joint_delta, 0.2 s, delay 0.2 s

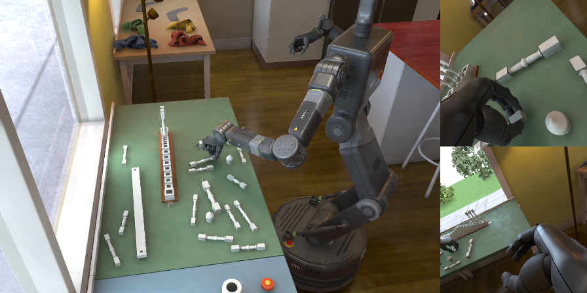R joints 0 52 17 105 111 -76 13, 371 -293 1077, -22 84 -50, 97 25 0, 24, tips 15 27 124, 24 66 125, 6 66 125, -10 40 66, -22 39 59. L joints -6 58 -7 98 69 -46 -28, 396 406 831, 4 6 -100, -86 52 0, 10, tips 16 -35 124, 23 -61 125, 7 -60 125, -10 -40 61, -21 -39 55. Torso joints 376. Base. Camera -414 1511 1893, 46 -66 -59, -82 -58 0

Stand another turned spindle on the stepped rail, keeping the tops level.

R500500500500500500500501t501499500i500500500m500500500r500500500l500500499 L532539577497633448547490t502479492i499510496m499511495r500499496l500499497 B500500500
